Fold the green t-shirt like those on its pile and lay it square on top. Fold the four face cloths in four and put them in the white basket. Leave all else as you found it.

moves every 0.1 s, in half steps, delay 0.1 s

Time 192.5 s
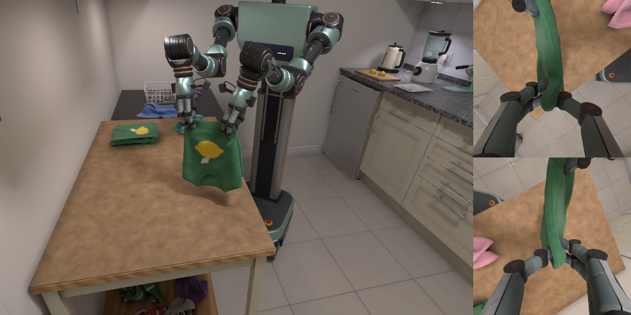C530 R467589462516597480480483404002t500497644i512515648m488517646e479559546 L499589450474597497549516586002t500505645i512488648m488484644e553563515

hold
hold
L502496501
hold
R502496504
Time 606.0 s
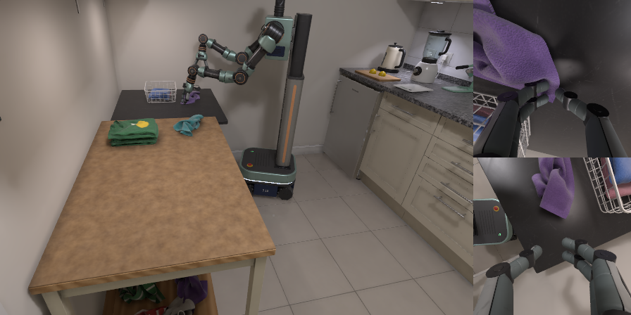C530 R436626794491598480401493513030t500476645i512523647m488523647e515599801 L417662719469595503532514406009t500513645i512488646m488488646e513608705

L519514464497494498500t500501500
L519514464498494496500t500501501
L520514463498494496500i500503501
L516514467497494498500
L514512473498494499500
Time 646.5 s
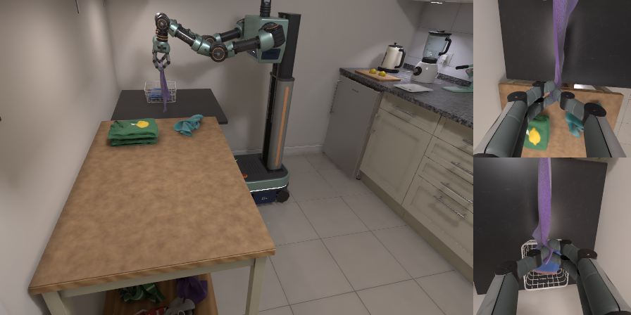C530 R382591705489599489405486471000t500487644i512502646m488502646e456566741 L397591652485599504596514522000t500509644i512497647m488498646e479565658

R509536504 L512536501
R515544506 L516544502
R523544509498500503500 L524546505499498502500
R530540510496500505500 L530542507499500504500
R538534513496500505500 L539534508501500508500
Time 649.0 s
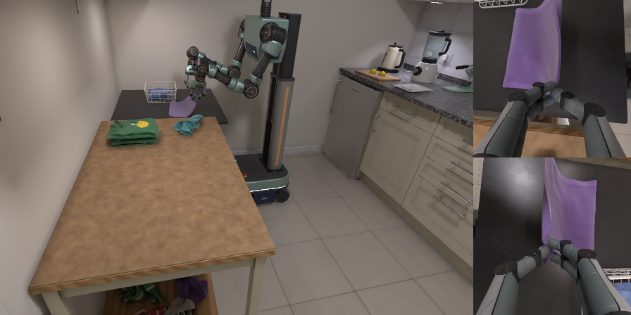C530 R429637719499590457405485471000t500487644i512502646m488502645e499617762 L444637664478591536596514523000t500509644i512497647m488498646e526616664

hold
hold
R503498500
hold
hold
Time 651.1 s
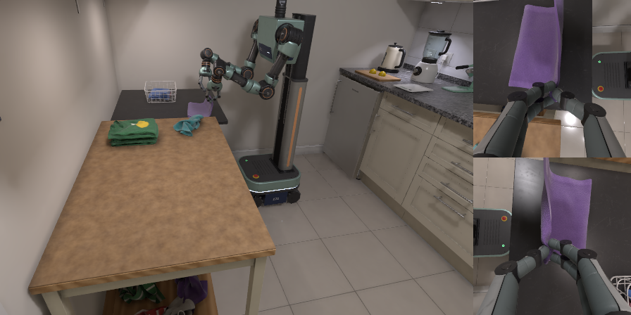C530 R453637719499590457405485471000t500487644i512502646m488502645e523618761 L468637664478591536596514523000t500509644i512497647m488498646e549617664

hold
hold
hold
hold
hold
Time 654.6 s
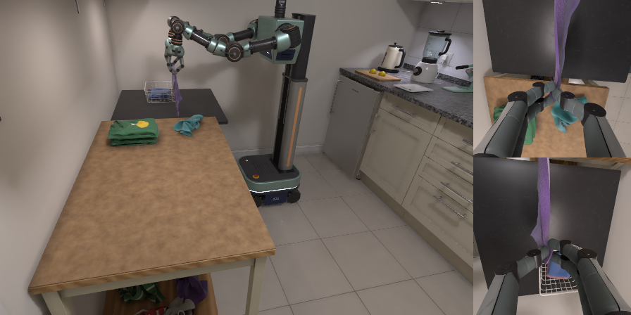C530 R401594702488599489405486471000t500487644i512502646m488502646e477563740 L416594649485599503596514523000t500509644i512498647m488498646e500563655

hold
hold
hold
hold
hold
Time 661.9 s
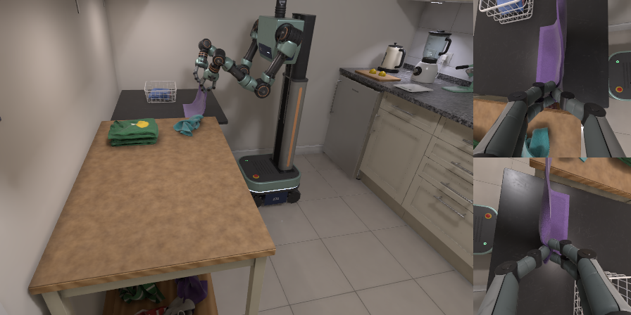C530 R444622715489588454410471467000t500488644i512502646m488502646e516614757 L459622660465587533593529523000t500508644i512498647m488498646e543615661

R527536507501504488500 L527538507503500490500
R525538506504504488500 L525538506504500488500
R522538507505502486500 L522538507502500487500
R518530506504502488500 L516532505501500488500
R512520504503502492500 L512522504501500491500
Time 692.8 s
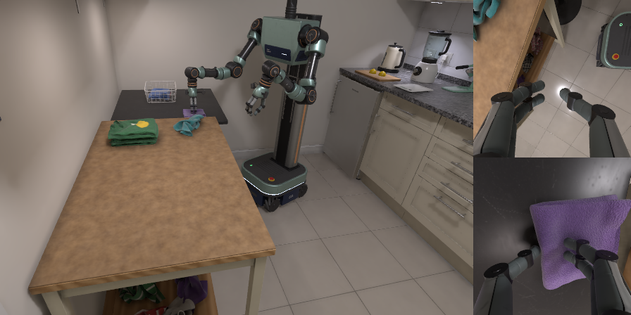C530 R438661677504599484522484404034t500474646i512525647m488525647e500606733 L528627592471596500578523558023t500520645i512481646m488481646e602613629

R502506501491500499500t500505500m500494500
R502506501490500497500t500505500i500495500m500494500
R500504503490500497500t500505500i500494500m500494500
R500504503492500497500t500506500i500494500m500494500
R502506501492500497500m500493499
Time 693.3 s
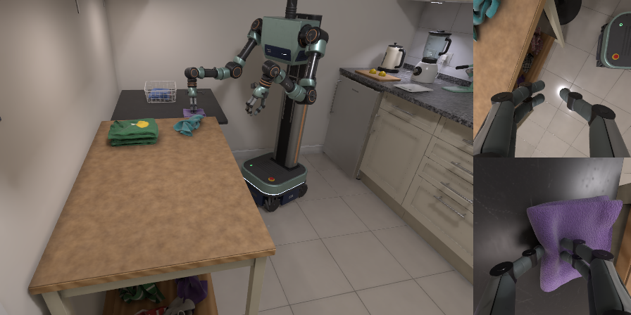C530 R438661676506596474521473406023t500480646i512521647m488520647e500607737 L528627592471596500578523558023t500520645i512481646m488481646e602613629

R503506500490500497500t500506499i500493499m500492499
R502506501490500497500t500506499i500493499m500492499
Rt500506499i500493499m500498499
R502504504t500501499i500493499
R503504502t500507497i500493497m500492497
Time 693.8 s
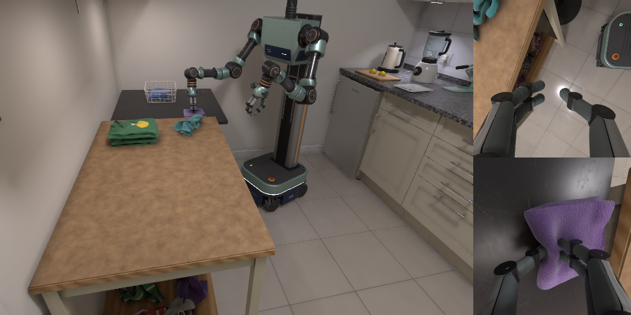C530 R438661676508594466521466408015t500484646i512517648m488517648e499607740 L528627592471596500578523558023t500520645i512481646m488481646e602613629

Rt500517492i500486494m500483494
R503506502t500526486i500479490m500477490
Rt500527485i500478490m500477490
Rt500525486i500480491
hold
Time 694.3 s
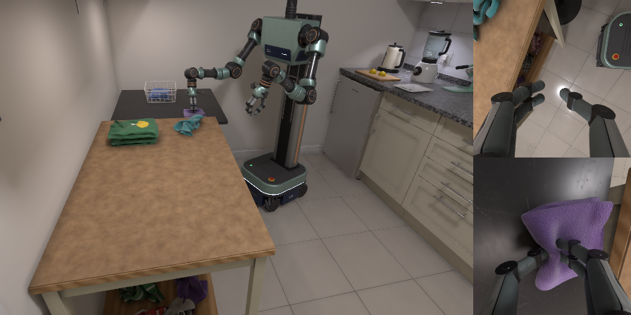C530 R438661675508594466521465409007t500488644i512513645m488513646e499608740 L528627592471596500578523558023t500520645i512481646m488481646e602613629

hold
R500492503500500500500
R502478501
R504462495496496502500
R504448488493492502500
R503446482493488502500
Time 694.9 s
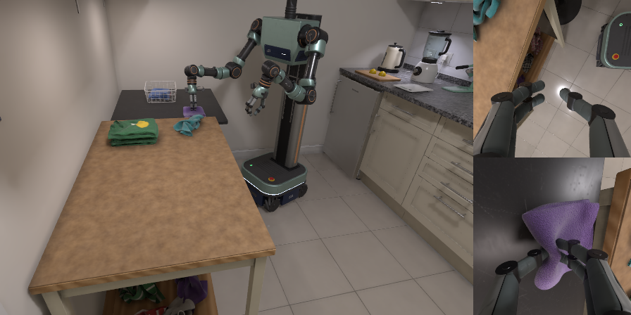C530 R438656675507593464523464410007t500488644i512512645m488512646e500608740 L527628592471596500578523558023t500520645i512481646m488481646e602613629

R500444476490484503500
R499448474490482503500
R497450473492480501500
R497450473490480500500
R496450472491480499500
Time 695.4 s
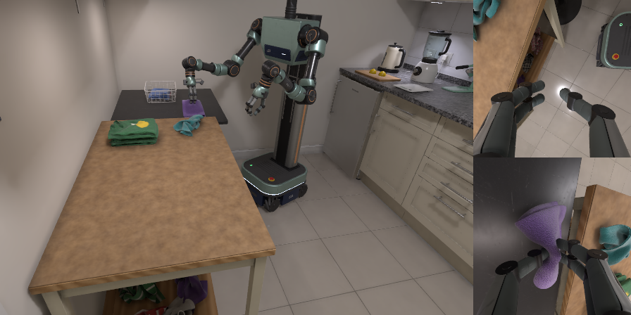C530 R438642667512590459537457418006t500489644i512513645m488512646e496604737 L527627592471596500578523558023t500520645i512481646m488481646e602613629

R496450472493478500500
R494452471493478500500
R495462476493484500500
R497472483496488499500
R500486493
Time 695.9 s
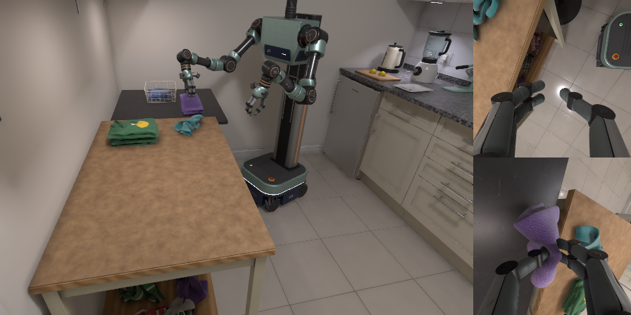C530 R436630660520587456550452428006t500489644i512513646m488512646e489596730 L527628592471596500578523558023t500520645i512481646m488481646e602613629

hold
R502498501
hold
hold
hold
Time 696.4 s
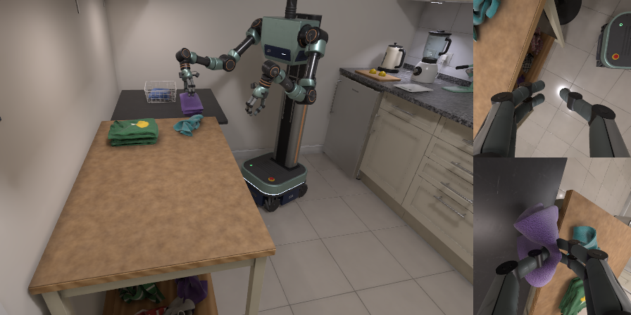C530 R436629659521587456552452429006t500489644i512513646m488512646e488594729 L528627592471596500578523558023t500520645i512481646m488481646e602613629

R500498503499498502500
hold
hold
R503498502
hold
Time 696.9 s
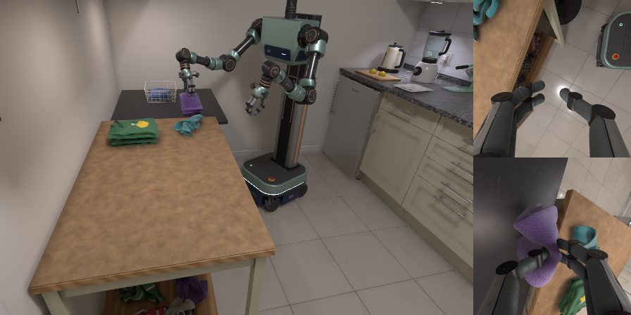C530 R436629659521587456552452430006t500489644i512513646m488512646e488594729 L528627592471596500578523558023t500520645i512481646m488481646e602613629

hold
B504497494
B513491482
B524482466
B535474451
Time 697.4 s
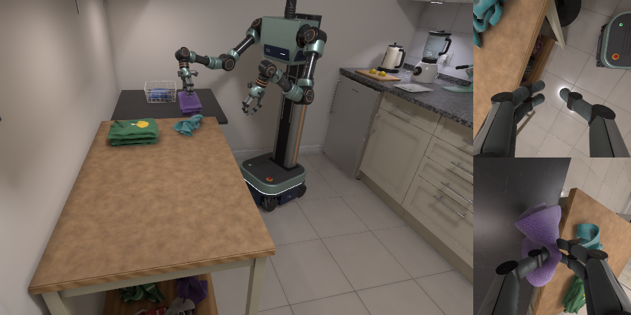C530 R431628664518587455550452428006t500489644i512513646m488512646e486594731 L520627594470595502580524556023t500520645i512481646m488481646e597613629

B542469441
B546465434
B546464432
B544465435
B539469442
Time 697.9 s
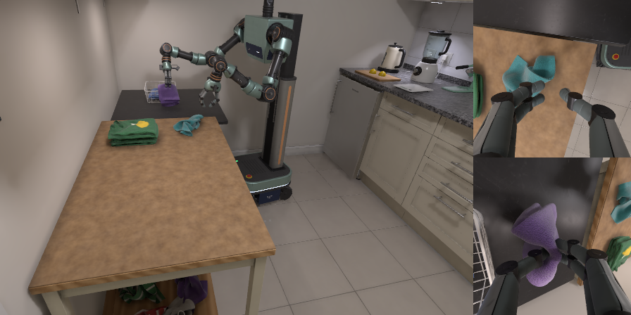C530 R390629706508587452532452418005t500489644i512512645m488512646e462594756 L460628617472596508591523535023t500520645i512481646m488481646e547613631

R506496502500502500500 B532476453
B522483467
B512491482
hold
hold
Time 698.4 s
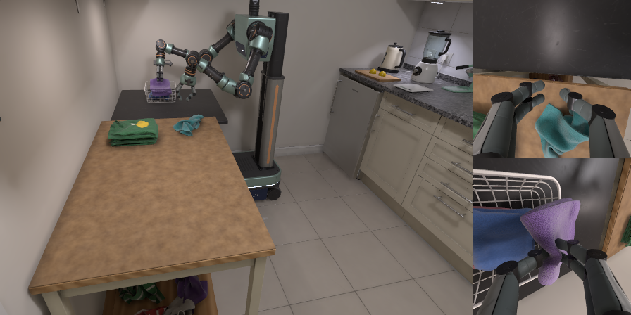C530 R373630734502587451520451415005t500489644i512511645m488512646e450595777 L431628637474596511595523523023t500520645i512481646m488481646e515613640

hold
hold
hold
hold
hold
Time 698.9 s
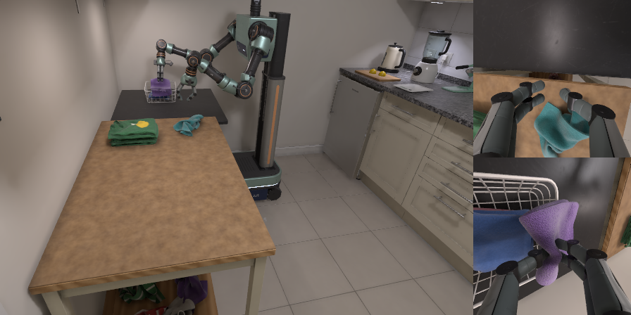C530 R374629733502587451520452415005t500489644i512511645m488512646e450594777 L432628636474596512594523523023t500520645i512481646m488481646e515613640

hold
hold
hold
hold
hold
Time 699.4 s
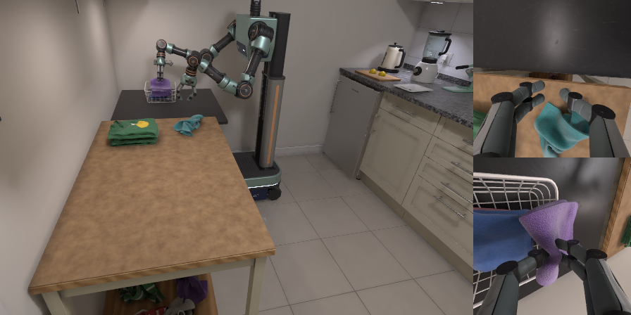C530 R374629733501587451520452415005t500489644i512511645m488512646e450594777 L432628636474596512594523523023t500520645i512481646m488481646e515613640

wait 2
R501500508
R498506516
R497512525
R496516529
R496518532499502502500
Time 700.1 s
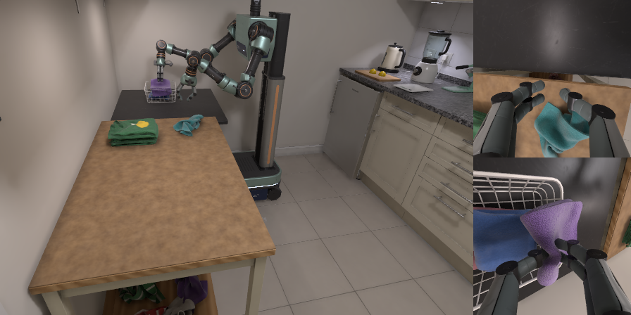C530 R373631736502587451520452415005t500489644i512511645m488512646e450594779 L432628636473596512594523523023t500520645i512481646m488481646e515613640

R496518532
R495518531502500501500
R493520530
R494520528503502500500
R496520529
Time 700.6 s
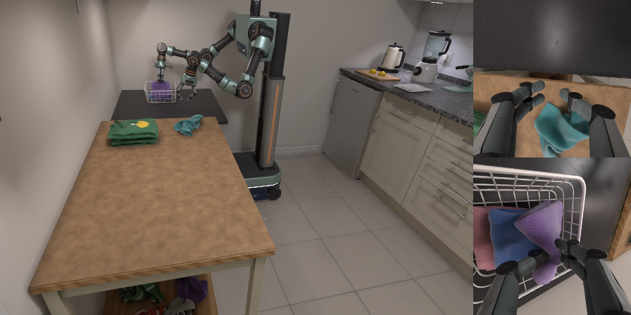C530 R371637744501587451521452415005t500489644i512511645m488512646e450594784 L432627636473596512594523523023t500520645i512481646m488481646e515613640

R496520529503500502500
R495520531503500502500
R496520529504502501500
R496520529504502501500
R496520529506500502500
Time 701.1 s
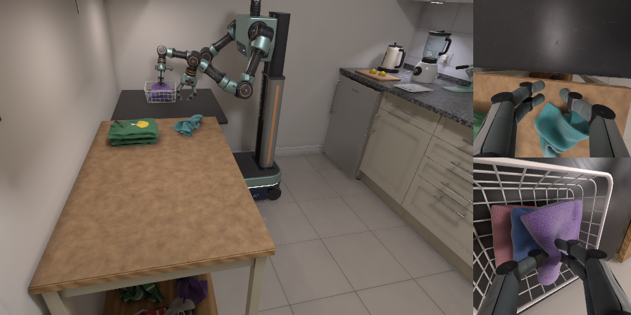C530 R370643752500589454520455413005t500489644i512511645m488512646e449594787 L432627636473596512594523523023t500520645i512481646m488481646e515613640

R497520528506500502500
R496516522506502502500
R498512516
hold
hold
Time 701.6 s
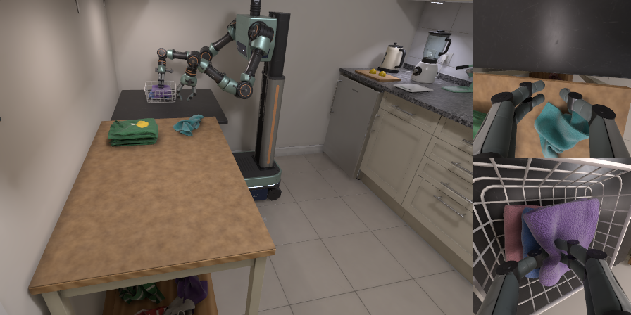C530 R368648759499591458521459411005t500489644i512511645m488512646e449593789 L432627636473596512594523523023t500520645i512481646m488481646e515613640

hold
hold
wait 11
R502500501503500500500
R502502501t500515492i500490495m500487494
R502504501503500500500t500497499i500505500m500503499
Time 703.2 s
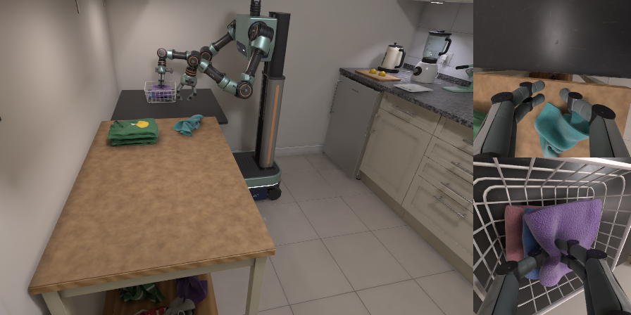C530 R368649759499591459521460411005t500489644i512511645m488512646e448593789 L432627636473596512594523523023t500520645i512481646m488481646e515613640

R502506501504500501500t500483502i500516502m500515501
R502504501506500502500t500481502i500518502m500517501
R503502502508500503500t500482501i500518501m500517501
R502500501510500503500i500514500m500509500
R502500501510500503500i500510500m500503500
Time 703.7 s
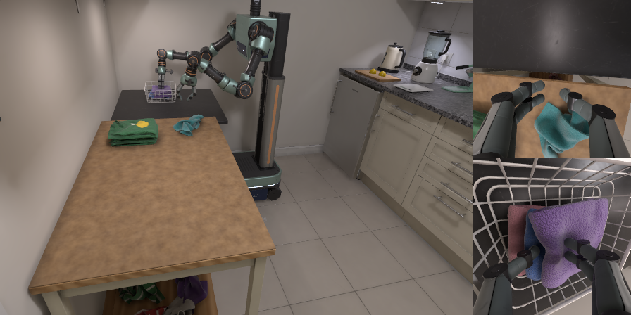C530 R368650760498593464522465409041t500470645i512529646m488529646e449593788 L432627636474596512594523523023t500520645i512481646m488481646e515613640

R503498500510500503500t500497500m500499500
R503500500510500503500t500499500i500503501
R503498500509500501500t500503500i500501501
R503498500509500501500i500499501m500498500
R503498500509500501500i500498501
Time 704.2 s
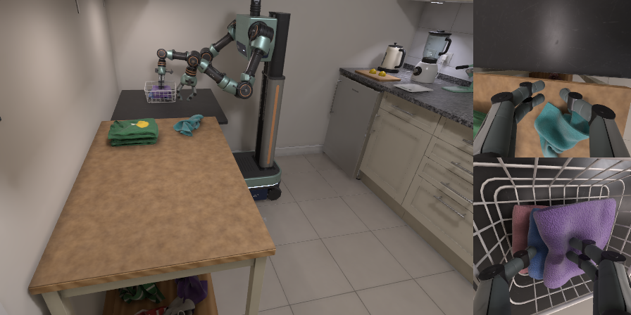C530 R368650760496596473522474406047t500467645i512534647m488530646e449594785 L432627636474596512594523523023t500520645i512481646m488481646e515613640

R503500500506500502500t500502500
R502500501i500497500
Ri500497500m500498500
Ri500497500
Ri500496500
R502498501
hold
Ri500496499
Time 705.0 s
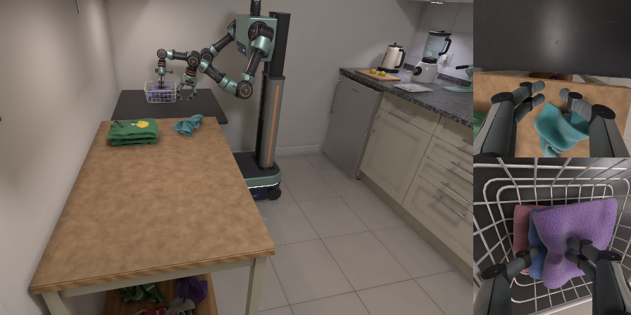C530 R368651760495597476522478405042t500470645i512530647m488528647e450595784 L432627636473596512594523523023t500520645i512481646m488481646e515613640

hold
R502498501
R502488504503500502500
R502476504506500502500
R502462504508500503500m500500501
R502450501508500503500m500501500
R502444497509500501500i500501500
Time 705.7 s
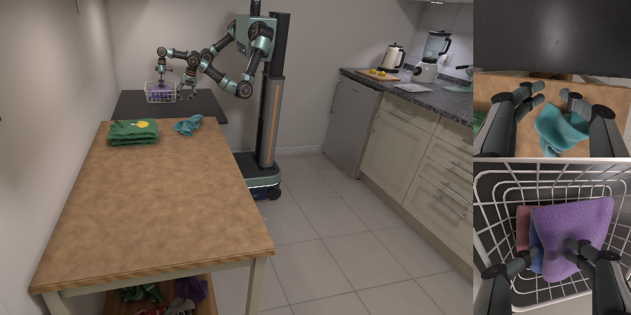C530 R368646761494598479523481404041t500470645i512528646m488528647e450595784 L432628636474596512594523523023t500520645i512481646m488481646e515613640

R503446492
R504456491504500501500
R505470494
R504484498
R503494500
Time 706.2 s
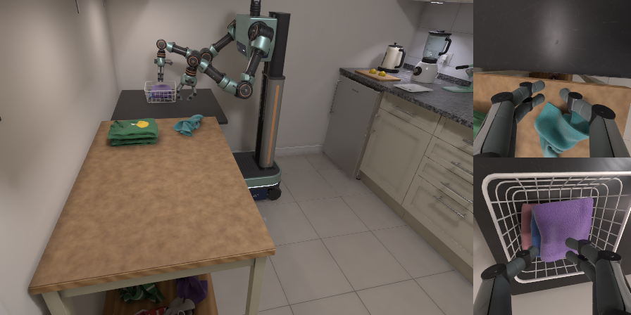C530 R368634759493599485523487404041t500470645i512528646m488529647e449594781 L432628636474596512594523523023t500520645i512481646m488481646e515613640

hold
hold
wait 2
R504490491500508500500t500504500i500496500m500496500 L496498505500498500500t500505500i500495500m500495500
R504480481498516499500m500495500 L490498510501496498500t500511500i500489500m500489500
R507470470498524496500t500505500i500496500m500495500 L485498514503494500500
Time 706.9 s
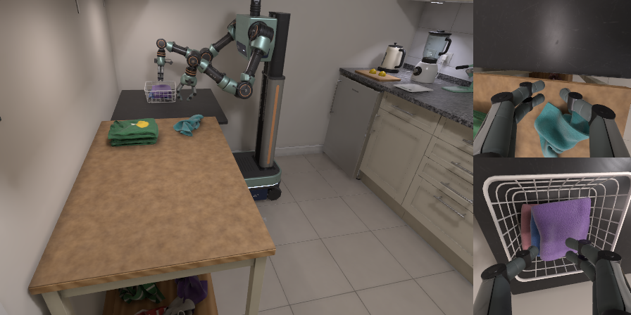C530 R368633758493599485520487403041t500470645i512528646m488529647e449594780 L431627636473596512594523524024t500521645i512480646m488480646e514613641

R508464461498530496500t500502500m500498500 L480500517503494500500
R508474461498532496500t500511497i500492498m500492498 L480500517501492498500
R508488466496534495500t500504499i500498499m500497499 L480500517501492498500
R508496469496534495500t500510497i500492498m500491498 L479498519503492500500
R508498469498534496500t500496502i500502501m500502501 L477498521503492500500
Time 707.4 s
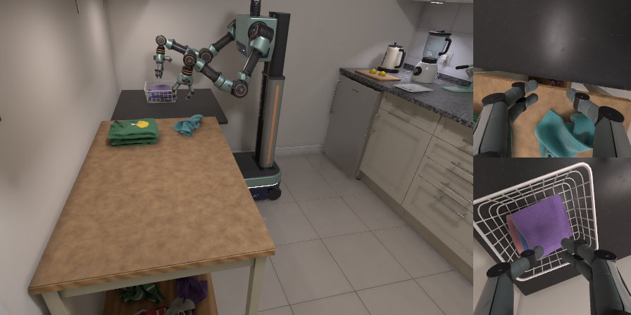C530 R370626749492599485493484402023t500480644i512521645m488521645e449593774 L426628640474596512593521530044t500531645i512470646m488470646e508613648

R508498469499534494500m500503501 L479500519504492498500
R508498469498534496500 L479500519504492498500
R506498468498534496500 L479498519503492500500
R507498470496532495500 L479498519501494498500
R508498471496534495500 L479498519501492498500
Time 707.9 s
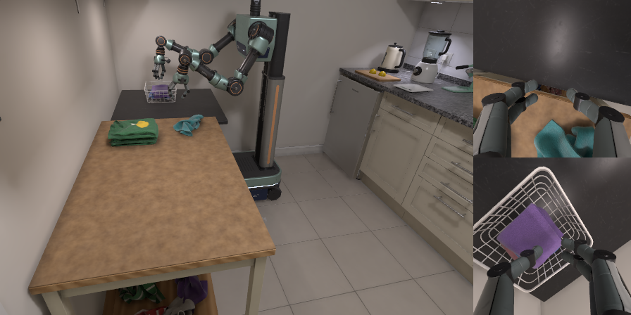C530 R371627740492599486461483410028t500477646i512522646m488522646e450592767 L419628645475596513591519538044t500531645i512470646m488470646e502611654

R506498472498534496500 L479500519503492500500
R506498472498534496500 L479500519503492500500
R507496470498534496500 L479498519503492500500
R508498471498532496500 L479498519503492500500
R507500473498532496500 L479498519503492500500
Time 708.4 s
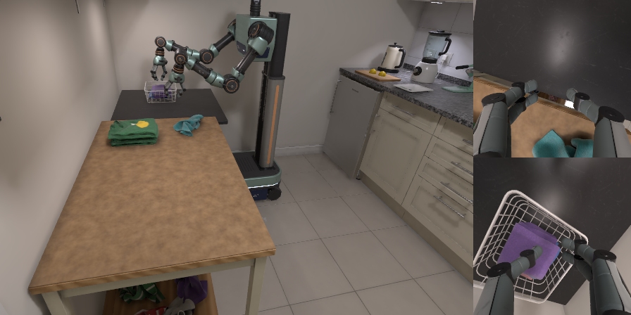C530 R372627732492599486433484428029t500476646i512522646m488523646e451591762 L413628651475596513588516545044t500531645i512470646m488470646e496609660

R506500475496534495500 L479498519503492500500
R507498478496534495500 L479500519501494498500
R508500476498534496500 L479500519501494498500
R508500476498534496500 L479498519503492500500
R507500478498534496500 L480498517503492500500
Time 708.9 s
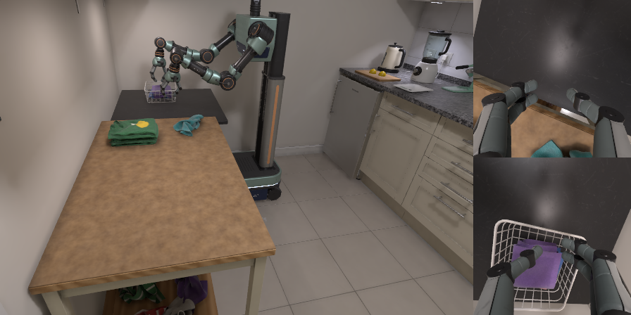C530 R374627724491599487413486453029t500476646i512522646m488523646e452590757 L406629656476596514585514551044t500531645i512470646m488470646e491606664

R505500479498534496500 L479498519503492500500
R505500479498534496500 L479500519504492498500
R506500482496532495500 L479500519504492498500
R506500482496534495500 L479498519503492500500
R506502482498534496500 L480498520501492498500
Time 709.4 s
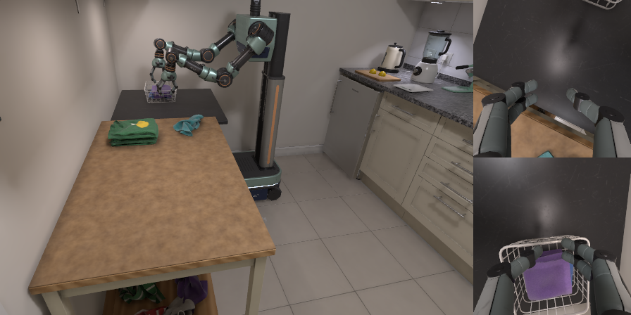C530 R375628718492599487402490484029t500476646i512522646m488523646e452588753 L400629661476596515581511558044t500531645i512470646m488470646e486602667

R506502485498534496500 L479498519503492500500
R505502486498534496500 L479498519503492500500
R505504486498532496500 L480500517503492500500
R505504489498532496500 L479498519503494500500
R505502494498526496500 L484498515501494498500
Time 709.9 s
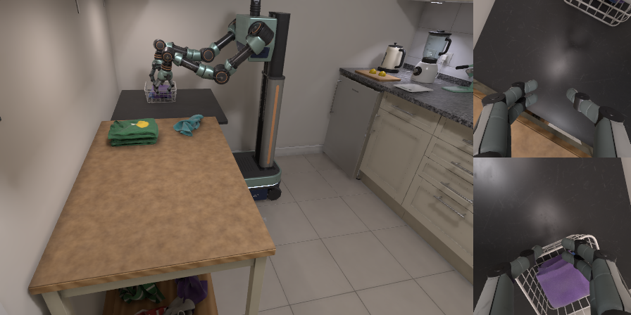C530 R376629714492599488401494516029t500476646i512522646m488523646e453587751 L393629666476596516576509564044t500531645i512470646m488470646e482598670

R504500495498518499500 L490498510
R504498498498510499500 L495498506502498501500
hold
L503498500
hold
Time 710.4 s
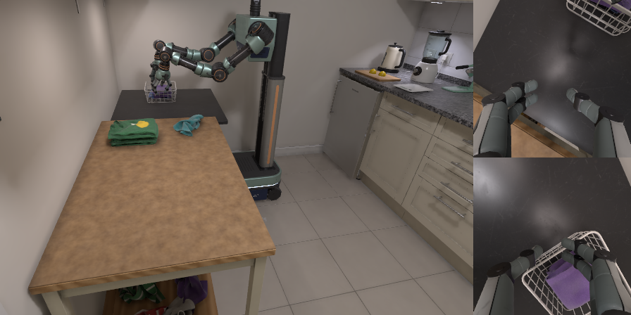C530 R376630713492599488405496531029t500476646i512522646m488523646e453587750 L390629668476596516574507567044t500531645i512470646m488470646e480596671

hold
hold
hold
R503498502
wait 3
B499505500
B497513501
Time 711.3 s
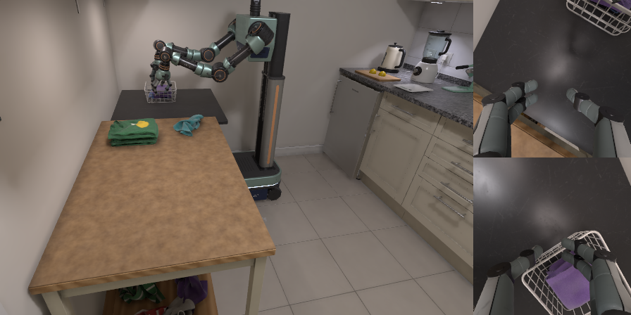C530 R376630713492599488405496531029t500476646i512522646m488523646e453587750 L390630668476596516574507567044t500531645i512470646m488470646e480596671

B494523503
B492532504
B490540504
B488547505
B486554506
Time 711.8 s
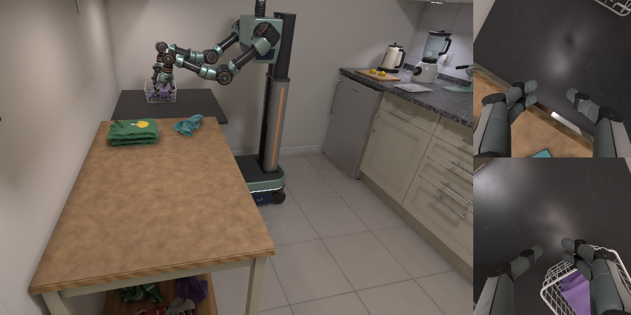C530 R384630696492599487405496529029t500476646i512522646m488523646e460587737 L399630651476596516573507568044t500531645i512470646m488470646e487596658

R503498500 L503496500500500500500 B485558506
B485561506
L503498500 B484564507
B483566507
B483564507
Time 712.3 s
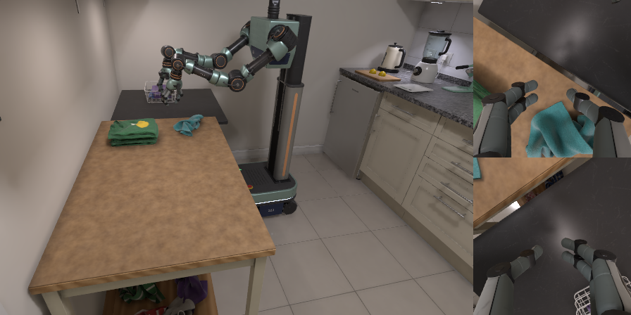C530 R402630661493599487404497527029t500476646i512522646m488523646e476587705 L418630617476596515572507569044t500531645i512470646m488470646e505596627

B484563507
B484561507
B486556506
B487550505
B489545505
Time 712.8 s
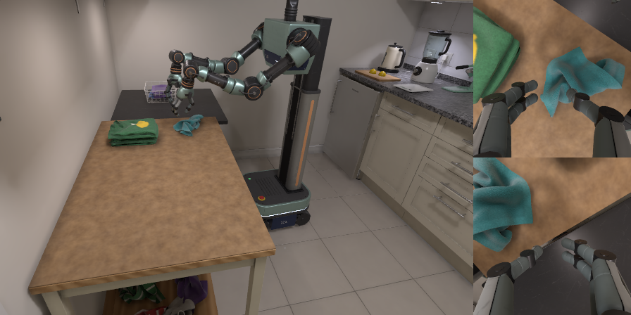C530 R420629627493599487403496525029t500476646i512522646m488523646e493587673 L437630584475596515570507571044t500531645i512470646m488470646e525596595

B491535504
B493527503
B495518502
B498510501
hold
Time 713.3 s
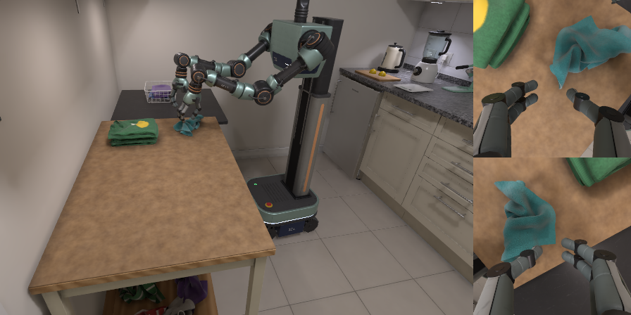C530 R429630612493599487403496524029t500476646i512522646m488523646e503587655 L447630568475596514569507572044t500531645i512470646m488470646e536596578

hold
hold
hold
hold
hold
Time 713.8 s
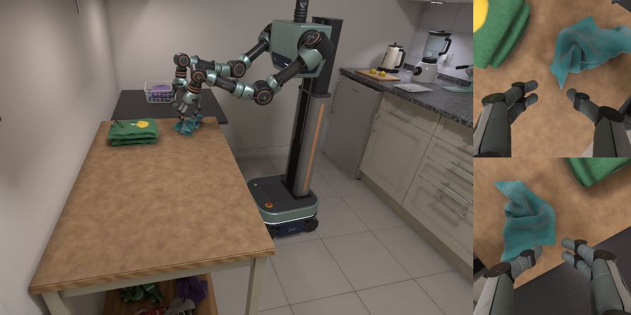C530 R429630612493599487403496524029t500476646i512522646m488523646e503587655 L447630569475596514569507572044t500531645i512470646m488470646e536596578

hold
hold
R502508501 L502506507500498500500
R503518500501502498500 L503518512500496500500
R506532499501504496500 L504530515498494499500
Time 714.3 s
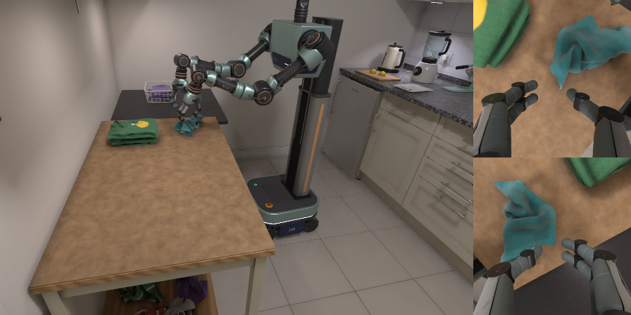C530 R429631612494599487403497524029t500476646i512522646m488523646e503587655 L447631569475596514568507573044t500531645i512470646m488470646e536596578

R504540498 L504540518498492499500
R503544500500502497500 L503544517498492499500
R504544498501502496500 L502546514498492499500
R504544498501502498500 L500546510
R504540498 L501544506500498500500
